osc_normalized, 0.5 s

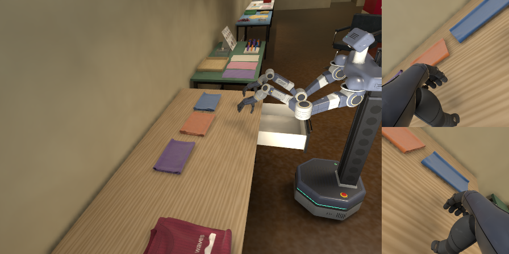R 701 -122 905, 16 0 -99, 99 1 16, 69, tips 15 5 124, 21 89 125, 4 88 125, -13 89 122, -28 91 109. L 700 130 905, 15 0 -99, -99 -1 -15, 69, tips 15 -5 124, 21 -89 126, 4 -89 125, -12 -89 122, -27 -89 109. Base. Camera 533 1730 1801, 30 -79 -54, -95 -30 -9

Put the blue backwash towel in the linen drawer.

[0.000, -0.001, 0.000, 0.000, 0.000, 0.000, -0.43, 0.000, 0.000, 0.000, 0.000, 0.000, 0.000, 0.000, 0.000, 0.000, 0.000, 0.000, 0.000, 0.000, 0.000, 0.000, 0.000, -0.001, 0.000, 0.000, 0.000, 0.000, -0.44, 0.000, 0.000, 0.000, 0.000, 0.000, 0.000, 0.000, 0.000, 0.000, 0.000, 0.000, 0.000, 0.000, 0.000, 0.000, 0.688, -0.359, 0.004]
